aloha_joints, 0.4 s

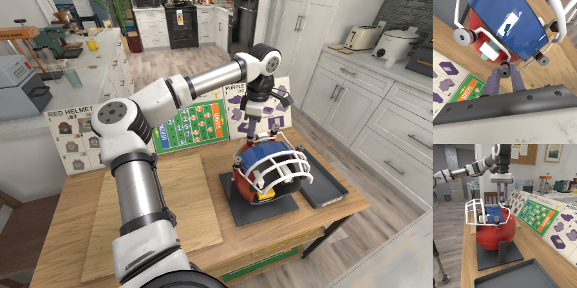R joints -7 104 79 94 76 100 43, 626 -346 324, 1 0 -100, -73 69 0, 23. Torso joints 687. Base. Head -25 43. Camera 245 -35 704, 66 -31 -68, -43 -90 0
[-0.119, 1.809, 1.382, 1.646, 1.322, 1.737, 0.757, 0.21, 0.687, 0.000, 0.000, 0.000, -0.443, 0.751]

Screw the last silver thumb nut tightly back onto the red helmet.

[-0.122, 1.798, 1.375, 1.650, 1.327, 1.740, 1.739, 0.00, 0.688, 0.000, 0.000, 0.000, -0.446, 0.750]
